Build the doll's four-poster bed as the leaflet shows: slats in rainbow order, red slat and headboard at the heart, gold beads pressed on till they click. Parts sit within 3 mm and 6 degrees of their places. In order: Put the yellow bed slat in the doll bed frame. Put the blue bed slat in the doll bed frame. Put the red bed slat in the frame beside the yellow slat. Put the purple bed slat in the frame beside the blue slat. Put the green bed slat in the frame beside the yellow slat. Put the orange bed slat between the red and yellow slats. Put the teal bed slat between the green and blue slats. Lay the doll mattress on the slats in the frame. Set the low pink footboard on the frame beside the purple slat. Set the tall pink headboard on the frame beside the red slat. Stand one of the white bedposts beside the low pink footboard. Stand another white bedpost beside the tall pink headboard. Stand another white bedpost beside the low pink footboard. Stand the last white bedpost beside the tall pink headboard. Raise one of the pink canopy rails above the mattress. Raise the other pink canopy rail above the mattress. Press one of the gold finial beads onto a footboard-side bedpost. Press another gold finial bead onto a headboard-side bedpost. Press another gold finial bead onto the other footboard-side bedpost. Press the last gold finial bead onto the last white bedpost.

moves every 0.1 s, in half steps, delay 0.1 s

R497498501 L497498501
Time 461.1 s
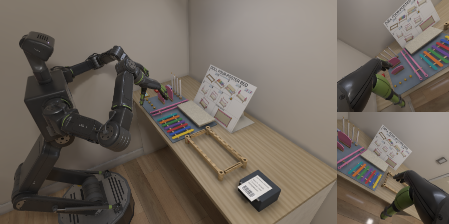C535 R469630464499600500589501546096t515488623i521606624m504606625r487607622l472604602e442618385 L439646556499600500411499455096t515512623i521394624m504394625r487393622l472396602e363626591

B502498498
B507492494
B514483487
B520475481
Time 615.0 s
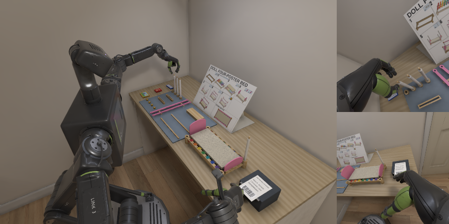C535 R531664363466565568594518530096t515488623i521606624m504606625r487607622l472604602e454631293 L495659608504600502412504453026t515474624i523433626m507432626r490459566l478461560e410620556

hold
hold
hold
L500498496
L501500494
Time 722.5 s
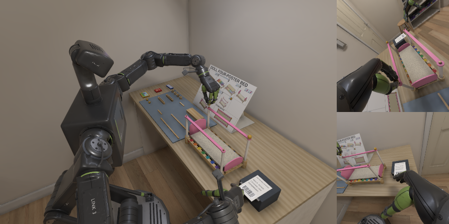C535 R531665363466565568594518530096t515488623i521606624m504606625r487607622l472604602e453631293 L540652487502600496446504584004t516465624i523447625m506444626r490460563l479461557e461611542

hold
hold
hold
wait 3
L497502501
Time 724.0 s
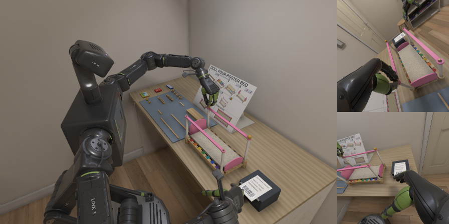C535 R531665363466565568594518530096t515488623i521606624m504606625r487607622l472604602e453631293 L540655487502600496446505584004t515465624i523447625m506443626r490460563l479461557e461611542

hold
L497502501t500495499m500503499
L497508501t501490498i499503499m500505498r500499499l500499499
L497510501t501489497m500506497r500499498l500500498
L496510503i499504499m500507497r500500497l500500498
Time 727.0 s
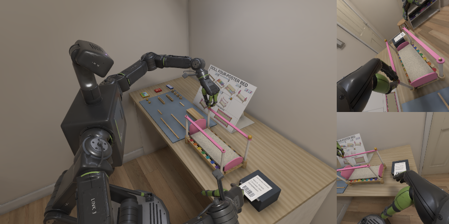C535 R531665363466565568594518530096t515488623i521606624m504606625r487607622l472604602e453631293 L540656487503600496446505584003t515463624i523449625m506441626r490457556l478458551e461612542

Lt500510500i501486500m500490499r500502504l500501502
Lt500508500i500486500m500493499r500501504l501502505
Li499492499m500497499r500502507l500501504
Li499497500r500500504
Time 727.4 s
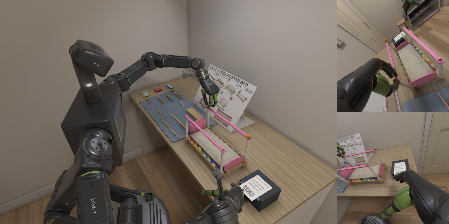C535 R531665363466565568594518530096t515488623i521606624m504606625r487607622l472604602e453631293 L540656487502600496446504584021t515471624i525436625m506433626r490459559l478460553e461612542

Lr500500503l500500502
Lr500500502
Lr500500502
Lr500500502l501500502
Lr500500502
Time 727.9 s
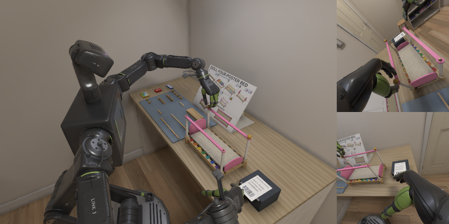C535 R531665363466565568594518530096t515488623i521606624m504606625r487607622l472604602e453631293 L540656487502600496446504584024t515473624i524433625m506433625r490459565l478460558e461612542

hold
L497494501r500501501l500501501
L497474501
L494454503
L478458520500496500500
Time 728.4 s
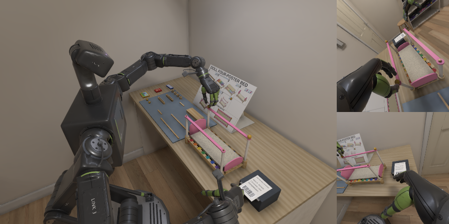C535 R531665363466565568594518530096t515488623i521606624m504606625r487607622l472604602e453631293 L540654487502600496446504584024t515473624i524433625m506433625r490460566l478461559e461612542

L458476541500492500500e454492527
L441502559500490500500e432504538
L431526570500488500500e417518542
L426536574500486500500e409522538
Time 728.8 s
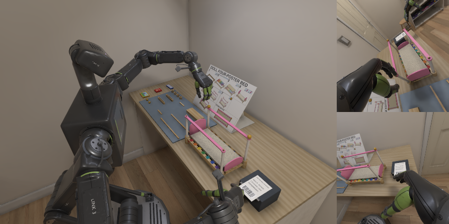C535 R531665363466565568594518530096t515488623i521606624m504606625r487607622l472604602e453630293 L530650497503600497441504580024t515473624i524433625m506433625r490460566l478461559e451610547

L426536570500486500500
L426534570499488502500
L427536572499488502500
L427536572500486500500
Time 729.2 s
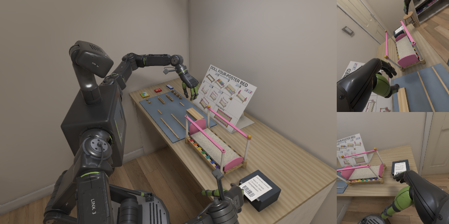C535 R531664363466565568594518530096t515488623i521606624m504606625r487607622l472604602e453631293 L514659513503600497433505574024t515473624i524433625m506433625r490460566l478461559e430616555

L427536570502486501500
L427534570501488503500
L426536571499488502500
L428536570500486500500
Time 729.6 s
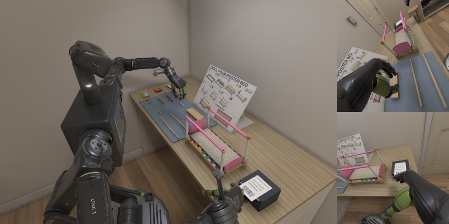C535 R531664363466565568594518530096t515488623i521606624m504606625r487607622l472604602e454631293 L498667528503600497425504566024t515473624i524433625m506433625r490460566l478461559e410622556

L428536570500486500500
L427536572500486500500
L428536570502488501500
L426536570501488503500e443514476
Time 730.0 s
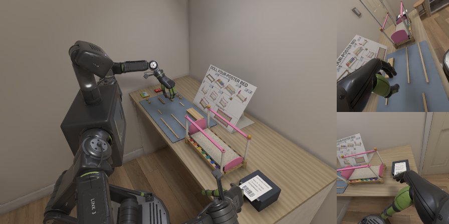C535 R530664363466565568594518530096t515488623i521606624m504606625r487607622l472604602e454631293 L483675544504600497419505558024t515473624i524433625m506433625r490460566l478461559e392625552

L428536570499486502500e450518475
L428536570500486500500
L428536570502486501500
L428536570501486503500
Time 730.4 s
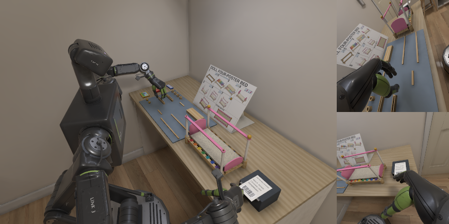C535 R530664363466565568594518530096t515488623i521606624m504606625r487607622l472604602e453630293 L467683560505600498413505549024t515473624i524433625m506433625r490460566l478461559e380628547

L429536569499488502500
L430534567500488500500
L437534564502488501500
L455532546502490501500
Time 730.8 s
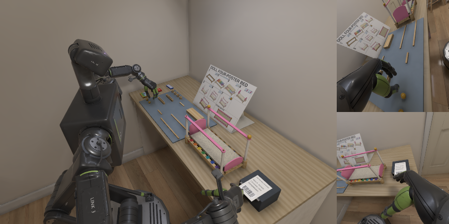C535 R530664363466565568594518530096t515488623i521606624m504606625r487607622l472604602e454630293 L451692575505600498409505540024t515473624i524433625m506433625r490460566l478461559e374631543

L472528526
L488516510
L499504502
hold
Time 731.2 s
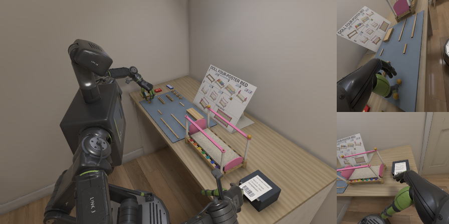C535 R530664363466565568594518530096t515488623i521606624m504606625r487607622l472604602e454630293 L446697581505600498407505537024t515473624i524433625m506433625r490460566l478461559e373633542

hold
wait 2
L504498497
L505498496
hold
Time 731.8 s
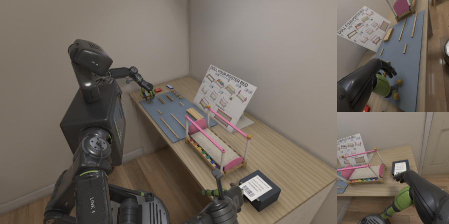C535 R530664363466565568594518530096t515488623i521606624m504606625r487607622l472604602e454630293 L446697580504600498407505537024t515473624i524433625m506433625r490460566l478461559e373632542

hold
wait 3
L501512498
L502522496499498502500
L503520499
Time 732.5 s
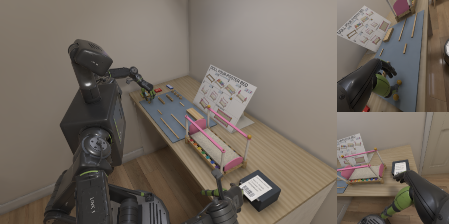C535 R530664363466565568594518530096t515488623i521606624m504606625r487607622l472604602e454630293 L446698580504600498407505537024t515473624i524433625m506433625r490460566l478461559e373633542

L501516498
L501512498
L501510498
hold
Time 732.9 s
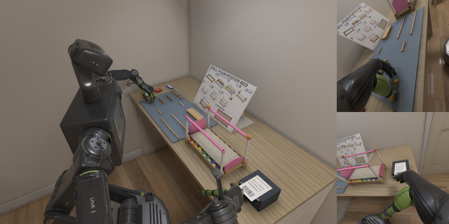C535 R530664363466565568594518530096t515488623i521606624m504606625r487607622l472604602e454630293 L446702580504600498407504536024t515473624i524433625m506433625r490460566l478461559e374634543

hold
L500500500t500496500i500504500m500505500
hold
Li500504500m500505500
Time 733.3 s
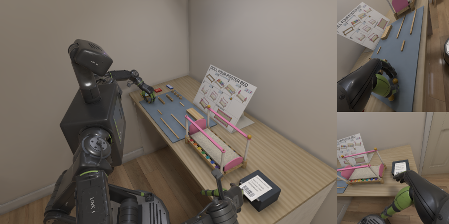C535 R530664363466565568594518530096t515488623i521606624m504606625r487607622l472604602e454630293 L446703580504600498407504536023t515472624i524434625m506434625r490460566l478461559e374634543

Lt500497500i500504500m500505500
L501498498t500497500i500504500m500505500
Li500504500m500505500
Lt500497500i500504500m500505500
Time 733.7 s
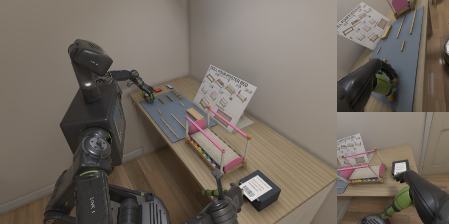C535 R530664363466565568594518530096t515488623i521606624m504606625r487607622l472604602e454630293 L446703580504600498407504536011t515467624i524440625m506441625r490460566l478461559e374634543

Lt500501500i500504500m501500500
Li500505500
Li500505500m500499499
Li500505500
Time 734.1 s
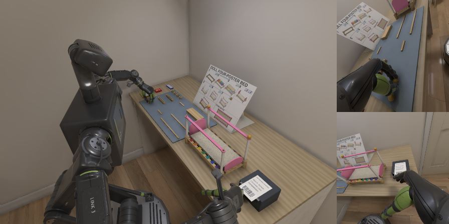C535 R530664363466565568594518530096t515488623i521606624m504606625r487607622l472604602e454630293 L446703580504600498407504536010t515468624i524445625m507442626r490460566l478461559e374634543

Lt500497499i500501499m500502499
Lt500496499r500500498l501499499
Lm500502500r500500497l501499498
hold
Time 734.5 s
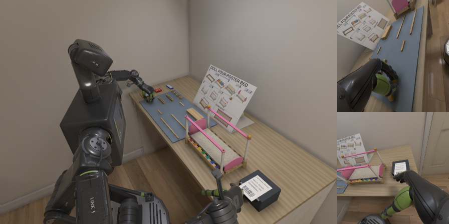C535 R530664363466565568594518530096t515488623i521606624m504606625r487607622l472604602e454630293 L446703580504600498407504536008t515467624i524447625m507442625r490460565l479461559e374634543

Lt500498500l500500498
Lm500502499
L503494499r500499499
L503476499
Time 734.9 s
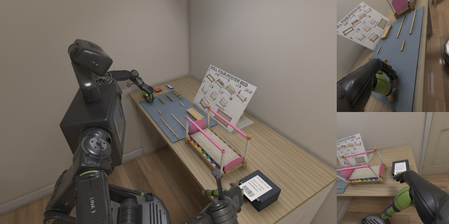C535 R530664363466565568594518530096t515488623i521606624m504606625r487607622l472604602e454630293 L446703580504600498407504536007t515467624i524446625m506443625r490460563l479460557e374634543

L505456491
L521452461498504499500
L539456432498508499500e484492492
L548460419500508500500
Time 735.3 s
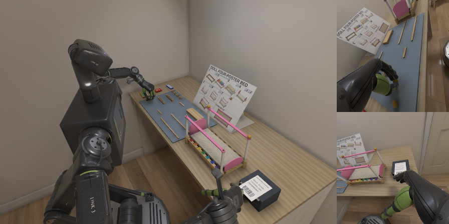C535 R530664363466565568594518530096t515488623i521606624m504606625r487607622l472604602e454630293 L449695574504600497408505538007t515467624i524446625m506443625r490459562l479460556e372631542

L551462414500508500500
L552462412500508500500
L552462412500510500500
L551462414498510499500
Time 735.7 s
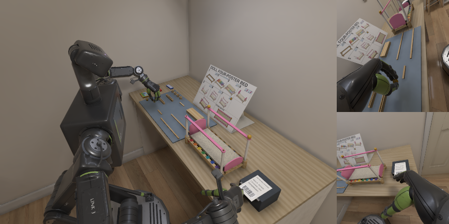C535 R530664363466565568594518530096t515488623i521606624m504606625r487607622l472604602e454631293 L460686555503600498410504544007t515467624i524446625m506443625r490459562l479460556e371628542

L551460414498508499500
L551460414498508499500e529496518
L551462414500510500500
L552462412501510498500
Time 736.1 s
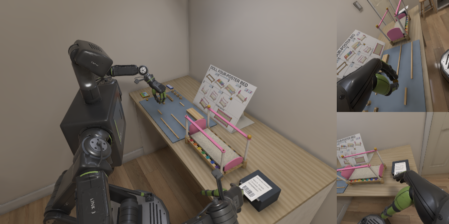C535 R530664363466565568594518530096t515488623i521606624m504606625r487607622l472604602e454631293 L470679538503600497413504549007t515467624i524446625m506443625r490459562l479460556e376626545

L550462411498508499500
L550460411498508499500
L552460412498508499500
L551460414498508499500
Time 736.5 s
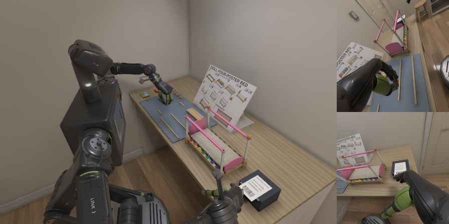C535 R530664363466565568594518530096t515488623i521606624m504606625r487607622l472604602e454630293 L481671519503600497417504555007t515467624i524446625m506443625r490459562l479460556e388623551

L549462413500510500500
L549462413501510498500
L549460413499508497500
L549460413498508499500
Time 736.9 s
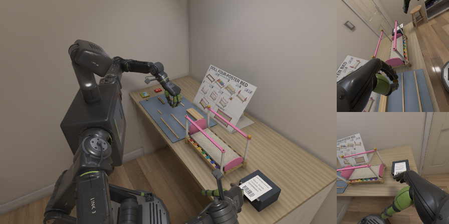C535 R531664363466565568594518530096t515488623i521606624m504606625r487607622l472604602e454630293 L493661497503600497422504562007t515467624i524446625m506443625r490459562l479460556e409620556

L549460413500508500500
L549462413500508500500e613476483
L549462413498508499500e611470471
L547460412498510499500e607466462
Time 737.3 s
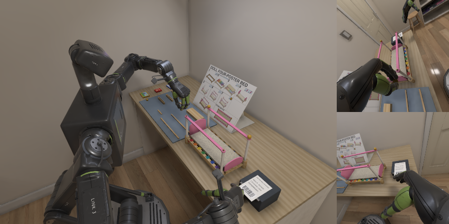C535 R531665363466565568594518530096t515488623i521606624m504606625r487607622l472604602e454631293 L504653478502600497426504567007t515467624i524446625m506443625r490459562l479460556e434616554

L546460414500510500500
L546460414501508498500
L546462414499508497500
L546462414498508499500
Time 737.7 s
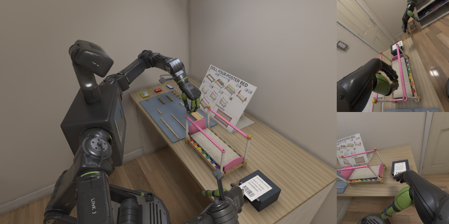C535 R531665363466565568594518530096t515488623i521606624m504606625r487607622l472604602e454631293 L514646461502600497430503571007t515467624i524446625m506443625r490459562l479460556e458609544

L545460415498508499500e574470429
L545460415499510497500e565466426
L545462415499510497500
L545462415500508500500
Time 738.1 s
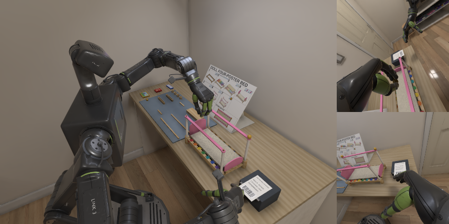C535 R531665363466565568594518530096t515488623i521606624m504606625r487607622l472604602e453631293 L526636439502600497436504577007t515467624i524446625m506443625r490459562l479460556e474603528

L545462415500508500500
L548466415499512497500
L547480416498514499500
L542512422498510499500e535508414
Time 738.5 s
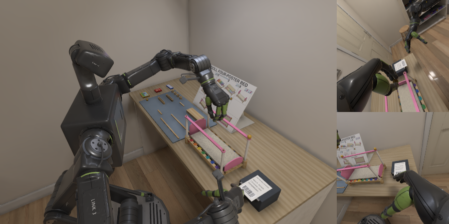C535 R531665363466565568594518530096t515488623i521606624m504606625r487607622l472604602e453631293 L537629419501600497442503582007t515467624i524446625m506443625r490459562l479460556e486599508

L537544431e527518428
L525568457e518528458
L512580482
L504570497
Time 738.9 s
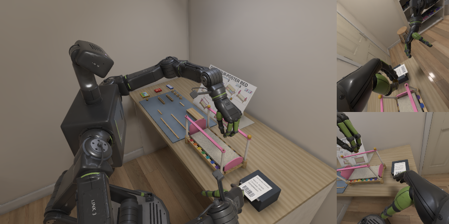C535 R531665363466565568594518530096t515488623i521606624m504606625r487607622l472604602e453631293 L544640406501600497445503583007t515467624i524446625m506443625r490459562l479460556e492602493

L497552501
L496526503
hold
L497498501
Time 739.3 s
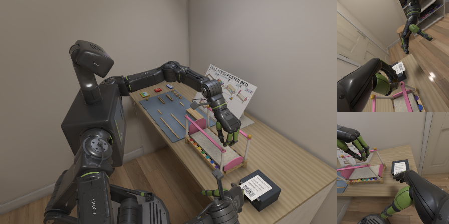C535 R531665363466565568594518530096t515488623i521606624m504606625r487607622l472604602e453631293 L544650406501600496445504583007t515467624i524446625m506443625r490459562l479460556e493609493

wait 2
L498498504
L497498505
L494498506
hold
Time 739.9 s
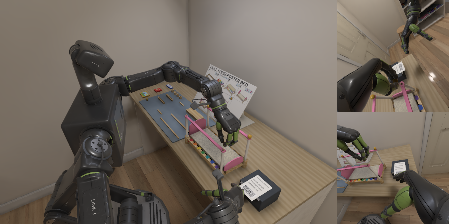C535 R531665363466565568594518530096t515488623i521606624m504606625r487607622l472604602e453631293 L544650406501600496445504583007t515467624i524446625m506443625r490459562l479460556e493609493

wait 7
L497496501
hold
hold
hold
Lt501497499
hold
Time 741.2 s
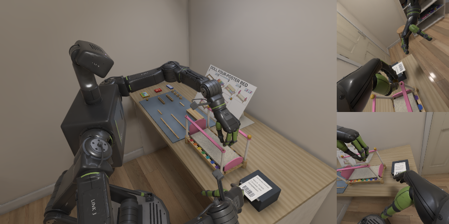C535 R531665363466565568594518530096t515488623i521606624m504606625r487607622l472604602e453631293 L544650406501600496445504583007t515467624i524446625m506443625r490459562l479460556e493609494

hold
L495510502503500499500
L493520501
L496516500
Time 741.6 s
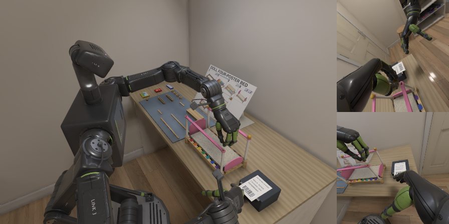C535 R531665363466565568594518530096t515488623i521606624m504606625r487607622l472604602e453631293 L544651406501600497445503583007t516467624i524446625m506443625r490459562l479460556e493609494

L497508501
hold
L496500503
Lt499499500m500502499
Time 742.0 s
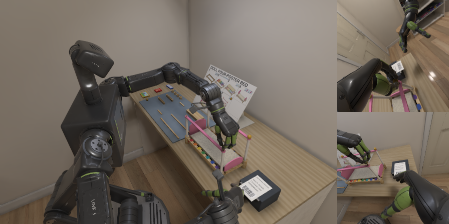C535 R531665363466565568594518530096t515488623i521606624m504606625r487607622l472604602e453631293 L543653406501600497445503583007t516467624i524446625m506443625r490459562l479460556e493610494

hold
L499498502
hold
hold
